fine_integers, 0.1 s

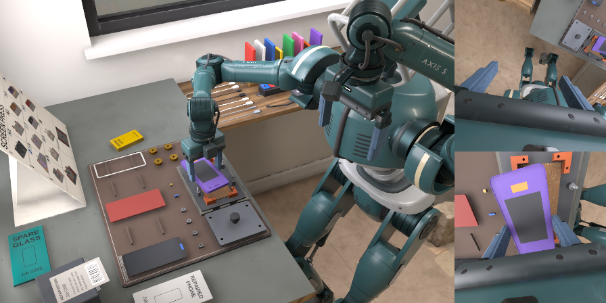R 414 -235 80, 1 0 -100, -100 1 -1, 73. L 347 177 436, 0 0 -100, 0 -100 0, 110. Base. Camera 879 600 936, -42 -65 -64, -83 55 -2
41381,-23532,8046,-22022,22344,-58,7341,34735,17679,43619,31399,22,-9,11000,0,0,0

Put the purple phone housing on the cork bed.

39166,-23964,5859,-20231,23997,61,6827,34761,17694,43598,31408,22,3,11000,9,4,0
